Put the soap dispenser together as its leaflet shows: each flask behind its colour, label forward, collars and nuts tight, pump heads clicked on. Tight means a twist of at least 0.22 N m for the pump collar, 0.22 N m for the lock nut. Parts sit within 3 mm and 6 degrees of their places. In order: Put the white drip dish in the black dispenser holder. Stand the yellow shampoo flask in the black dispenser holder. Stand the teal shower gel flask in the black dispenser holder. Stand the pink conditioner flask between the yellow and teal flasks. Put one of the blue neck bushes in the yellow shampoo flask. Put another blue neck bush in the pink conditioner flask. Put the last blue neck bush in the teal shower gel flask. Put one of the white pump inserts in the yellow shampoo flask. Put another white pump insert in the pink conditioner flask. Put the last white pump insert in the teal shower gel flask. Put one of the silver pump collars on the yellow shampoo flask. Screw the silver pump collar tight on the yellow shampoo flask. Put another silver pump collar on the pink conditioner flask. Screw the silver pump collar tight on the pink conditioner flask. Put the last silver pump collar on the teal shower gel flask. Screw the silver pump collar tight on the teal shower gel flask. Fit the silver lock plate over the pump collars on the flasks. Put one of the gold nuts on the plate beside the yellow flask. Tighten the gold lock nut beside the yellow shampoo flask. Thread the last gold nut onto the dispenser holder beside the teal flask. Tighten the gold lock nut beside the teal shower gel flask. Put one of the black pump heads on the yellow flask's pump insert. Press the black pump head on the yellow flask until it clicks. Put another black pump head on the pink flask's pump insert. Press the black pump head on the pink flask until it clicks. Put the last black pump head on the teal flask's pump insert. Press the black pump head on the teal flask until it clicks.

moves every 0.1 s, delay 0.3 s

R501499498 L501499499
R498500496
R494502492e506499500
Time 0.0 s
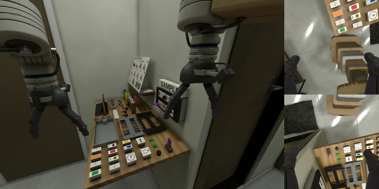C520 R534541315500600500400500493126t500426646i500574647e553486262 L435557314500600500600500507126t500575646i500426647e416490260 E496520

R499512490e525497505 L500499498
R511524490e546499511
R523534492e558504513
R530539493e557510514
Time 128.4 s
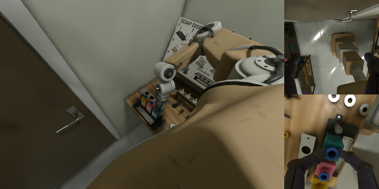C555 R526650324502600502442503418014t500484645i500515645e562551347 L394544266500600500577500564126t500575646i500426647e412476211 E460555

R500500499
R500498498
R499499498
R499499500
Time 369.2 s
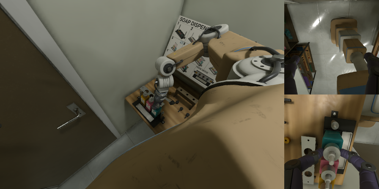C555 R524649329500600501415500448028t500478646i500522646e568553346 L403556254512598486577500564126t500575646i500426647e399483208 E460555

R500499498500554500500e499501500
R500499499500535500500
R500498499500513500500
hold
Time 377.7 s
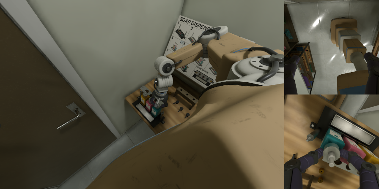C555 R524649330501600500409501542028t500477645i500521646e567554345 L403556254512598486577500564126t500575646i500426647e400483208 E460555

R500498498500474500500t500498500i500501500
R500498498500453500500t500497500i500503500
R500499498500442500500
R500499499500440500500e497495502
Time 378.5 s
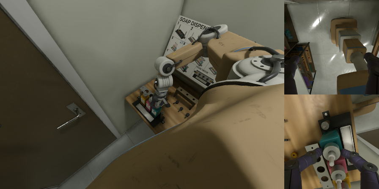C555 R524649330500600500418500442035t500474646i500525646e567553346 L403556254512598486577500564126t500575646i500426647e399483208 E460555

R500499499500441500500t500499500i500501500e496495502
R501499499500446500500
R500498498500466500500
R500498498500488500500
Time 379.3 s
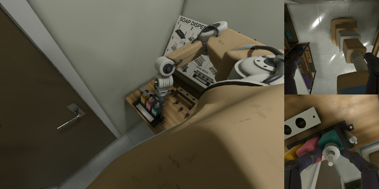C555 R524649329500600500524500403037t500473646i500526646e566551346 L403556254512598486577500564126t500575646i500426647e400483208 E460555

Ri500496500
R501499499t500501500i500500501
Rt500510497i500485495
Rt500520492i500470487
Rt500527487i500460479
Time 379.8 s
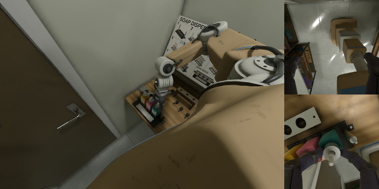C555 R524649329500600500524500403031t500476646i500524647e566551346 L403556254512598486577500564126t500575646i500426647e399483208 E460555

Ri500462480
R499498499501504500500t500527488i500462480
R499498499501523500500
R500498498500543500500
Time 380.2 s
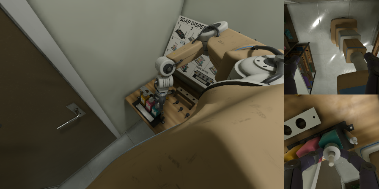C555 R524649330500600500524500403026t500479645i500522646e566551346 L403556254512598486577500564126t500575646i500426647e399483208 E460555

R501498498500553500500
R500498499500554500500
R500498499500554500500e498500500
R500498499500552499500
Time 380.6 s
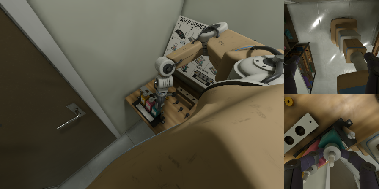C555 R524649330500600500490500400026t500479645i500522646e567552346 L403556254512598486577500564126t500575646i500426647e400483208 E460555

R500498499500541500500
R500499498500529500500
R500499498500524500500
R500498499500522500500
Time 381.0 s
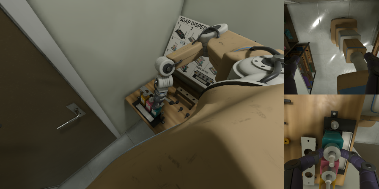C555 R524649330501600500417500444026t500479645i500522646e567553346 L403556254512598486577500564126t500575646i500426647e399484208 E460555

R501498499500522500500
R500498499500522500500
R500498498500522500500
R500498498500522499500
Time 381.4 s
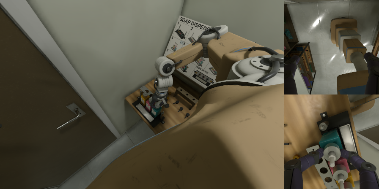C555 R524649330500600499403500477026t500479645i500522646e568554345 L403556254512598486577500564126t500575646i500426647e399484208 E460555

R500499499500522499500
R500499499501522500500e498499501
R500498498501522500500
R500498498500521500500
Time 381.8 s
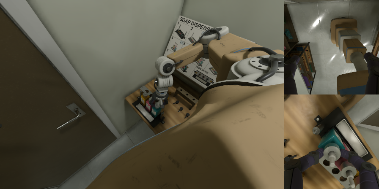C555 R524649330501600499401501510026t500479645i500522646e568554345 L403556254512598486577500564126t500575646i500426647e399484208 E460555

R500498499500513500500
hold
R500498498500501500500
hold
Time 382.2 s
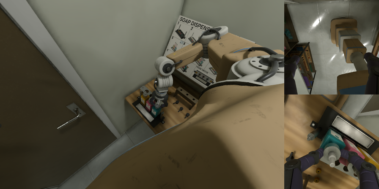C555 R524649330500600499408500540026t500479645i500522646e568554345 L403556254512598486577500564126t500575646i500426647e400483208 E460555

hold
Rt500520492i500469486
Rt500507498i500489497
Rt500499500i500501500
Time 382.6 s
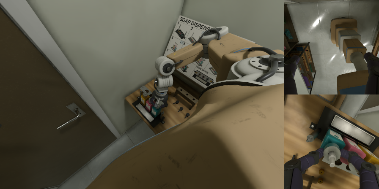C555 R524649330500600499409500542028t500478645i500522646e568554345 L403556254512598486577500564126t500575646i500426647e400483208 E460555

Rt500497500i500503500
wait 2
R500499499500496500500i500501500
R500499499500479500500
R500499499500461500500
R500498499500453500500
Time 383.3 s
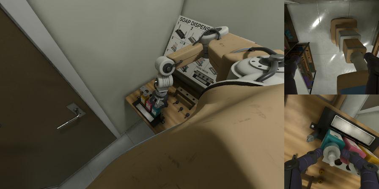C555 R524649330500600499409500541033t500475645i500525646e568554345 L403556254512598486577500564126t500575646i500426647e400483208 E460555

R500498498500451500500e496496502
R500499498500450500500
R500499499501450500500
R500498499501451500500
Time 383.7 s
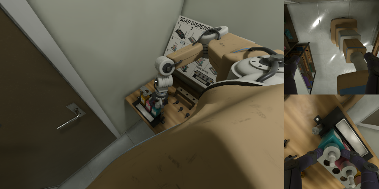C555 R524649330500600499400500495034t500475645i500525646e568554345 L403556254512598486577500564126t500575646i500426647e400483208 E460555

R500498498500451500500
R500499498500451500500e498496502
R500499499500451501500
R500498499500450500500
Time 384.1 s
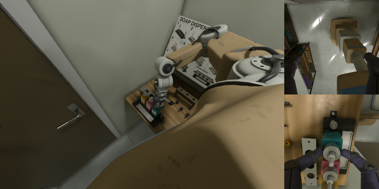C555 R524649330501600500438501421034t500475645i500525646e567553346 L403556254512598486577500564126t500575646i500426647e399483208 E460555

R501498498500454500500
R500499498500472500500
R500499499500490500500
hold
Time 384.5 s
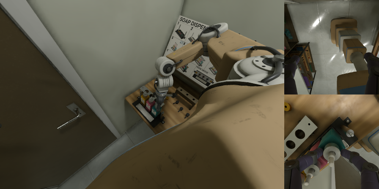C555 R524649330500600500508500400034t500475645i500525646e567552346 L403556254512598486577500564126t500575646i500426647e399483208 E460555

hold
Rt500503501i500496501
hold
Rt500504500i500496500
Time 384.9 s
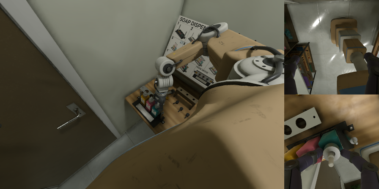C555 R524649330500600500525500403034t500475645i500525646e567552346 L403556254512598486577500564126t500575646i500426647e399483208 E460555

Rt500505499i500493498
Rt500515494i500478491
Rt500525489i500465482
R500498498500502500500t500527487i500461479
R500498498501510500500t500527487i500461479
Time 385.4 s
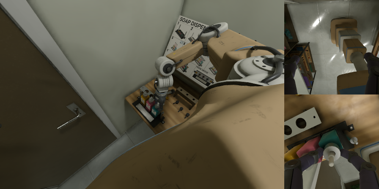C555 R524649330500600500524500403029t500477646i500523647e567552346 L403556254512598486577500564126t500575646i500426647e399483208 E460555

R500498498501518500500e497498501
R500498499500522500500
R500498499500523500500t500526488
R500499498500523500500
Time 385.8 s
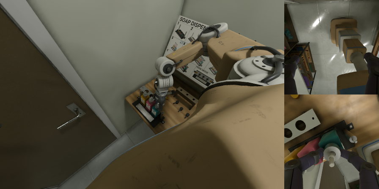C555 R524650329500600500514500401026t500479645i500522646e567552346 L403556254512598486577500564126t500575646i500426647e399483208 E460555

R500499498500521500500
R500498499500499500500
hold
hold
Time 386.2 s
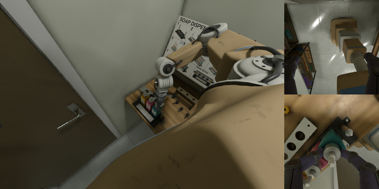C555 R524650330500600500478500403026t500479645i500522646e567552346 L403556254512598486577500564126t500575646i500426647e399484208 E460555

R500499498
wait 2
R500498498500505500500
R500498498500509500500
R500499499500511500500
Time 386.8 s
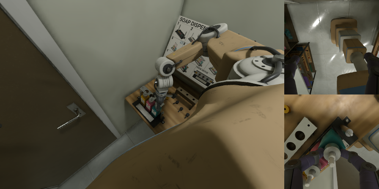C555 R524650330500600500486500401026t500479645i500522646e567552346 L403556254512598486577500564126t500575646i500426647e399484208 E460555

R500499499500510500500
R500498498500507500500
hold
hold
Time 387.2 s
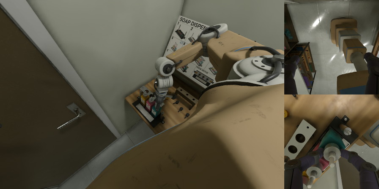C555 R524650330500600500473500404026t500479645i500522646e567552346 L403556254512598486577500564126t500575646i500426647e399484208 E460555

Rt500520492i500469487
Rt500507498i500489497
Rt500499500i500501500
R500499499t500497500i500503500
Rt500496500i500505500
Rt500483500i500516500
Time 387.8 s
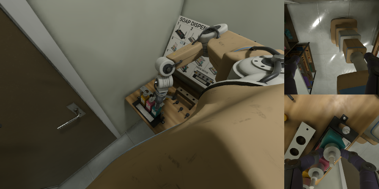C555 R524650329500600500470500405028t500478646i500522646e567553346 L403556254512598486577500564126t500575646i500426647e399484208 E460555

Rt500483500
Rt500488500i500511500
hold
hold
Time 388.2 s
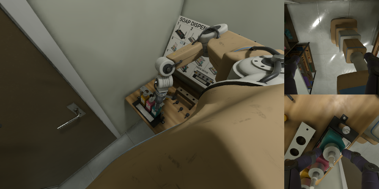C555 R524650330500600500469500405047t500468646i500531647e567553346 L403556254512598486577500564126t500575646i500426647e399484208 E460555

R500497498
R500489499501501500500
R500480500500503500500
R496477501499509499500
R492478503498514497500
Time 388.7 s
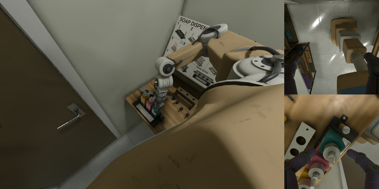C555 R524650330500600500469500405062t500460646i500539646e567552346 L403556254512598486577500564126t500575646i500426647e399484208 E460555

R492483509498515497500
R496488514498515498500
R503491517499515498500e501489501
R510492519499516497500e503485501
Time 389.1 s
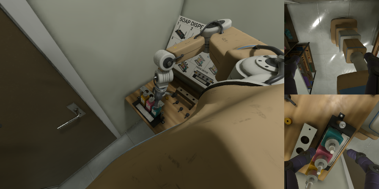C555 R522640331502600498455499411062t500460646i500539646e565547347 L403556254512598486577500564126t500575646i500426647e399484209 E460555

R514491519499517497500e508489499
R515491517499516497500e510494498
R513492514499513497500e506493499
R510494511499509498500e502493500
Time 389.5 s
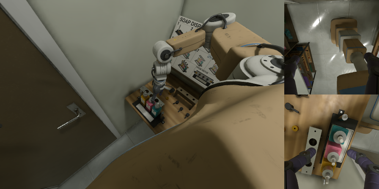C555 R523637338504600495438499422062t500460646i500539646e567543347 L403556254512598486577500564126t500575646i500426647e399484208 E460555

R505496506
hold
R500498498
hold
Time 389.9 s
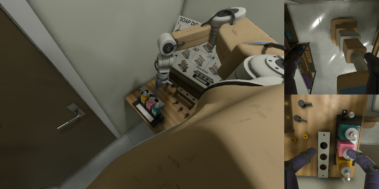C555 R529635346507599492423500436062t500460646i500539646e571540346 L403556254512598486577500564126t500575646i500426647e399484208 E460555

R500498498
R500499498500501500500 B506502500
B515505500
B523508501
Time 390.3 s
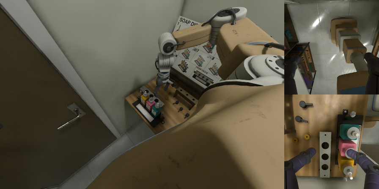C555 R529635346507599492423500436062t500460646i500539646e571540346 L403557254512598486577500564126t500575646i500426647e399484208 E460555

B529509501
B528509500
B524508500
B515505501
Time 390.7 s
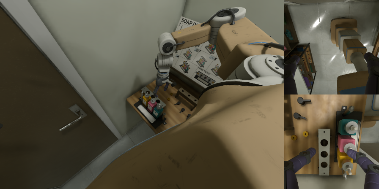C555 R528635346506599492423500437062t500460646i500539646e569541347 L402556255511598486577500564126t500575646i500426647e397484210 E460555

hold
hold
hold
hold
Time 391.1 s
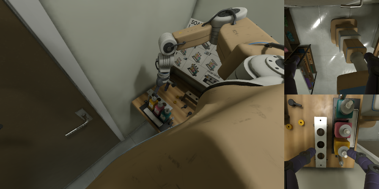C555 R530635345507599492423500437062t500460646i500539646e574540345 L404557253512598486577500564126t500575646i500426647e400484206 E460555

R497499501
hold
hold
hold
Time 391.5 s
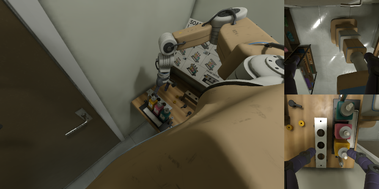C555 R529635346506599492423500437062t500460646i500539646e570541347 L403556254511598486577500564126t500575646i500426647e398484209 E460555

hold
hold
R506502507
R512507516
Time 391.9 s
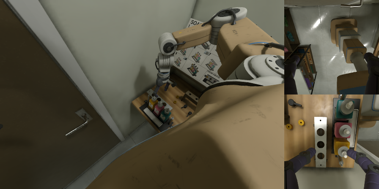C555 R530635345507599492423500437062t500460646i500539646e571540346 L403557254512598486577500564126t500575646i500426647e399484208 E460555

R516511526
R516514533
R510519533501499500500
R503525529
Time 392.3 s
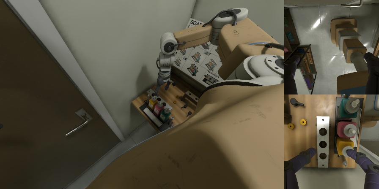C555 R533637351507599492423500437062t500460646i500539646e573542346 L403557254512598486577500564126t500575646i500426647e399484208 E460555

R495532521
R490537512
R487540502
R487539496
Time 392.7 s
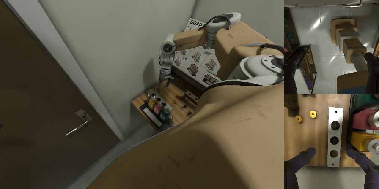C555 R536646363507599491423500436062t500460646i500539646e569545346 L403557254511598486577500564126t500575646i500426647e399484208 E460555

R489531493
R492522493
R495510495
R498502497
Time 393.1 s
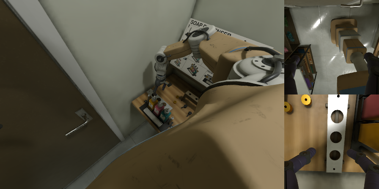C555 R531665366507599491423500436062t500460646i500539646e556558346 L403557254512598486577500564126t500575646i500426647e399484208 E460555

hold
hold
hold
R500500498
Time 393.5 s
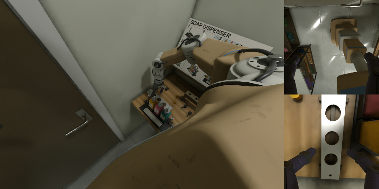C555 R529670365507599492423500436062t500460646i500539646e554560345 L403557254512598486577500564126t500575646i500426647e399484208 E460555

R500503498
R500504498
R501504498
R501504499500500500500
R500504499
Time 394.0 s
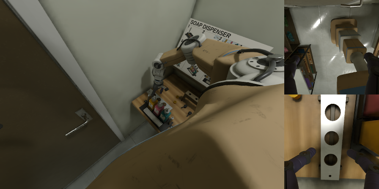C555 R529671365507599492423500436062t500460646i500539646e553561345 L403557254512598486577500564126t500575646i500426647e399484208 E460555

R500503498
R500503498
R500504498
R500504498
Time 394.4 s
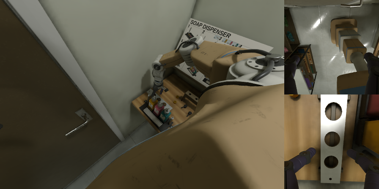C555 R529673365507599492423500436062t500460646i500539646e552563344 L403557254512598486577500564126t500575646i500426647e399484208 E460555

R501504498
R501504498
R500504498
R500503498
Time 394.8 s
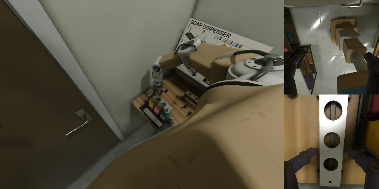C555 R530676365507599492423500436062t500460646i500539646e551565344 L403557254512598486577500564126t500575646i500426647e399484208 E460555

R500503498
R500504498
hold
R500500498
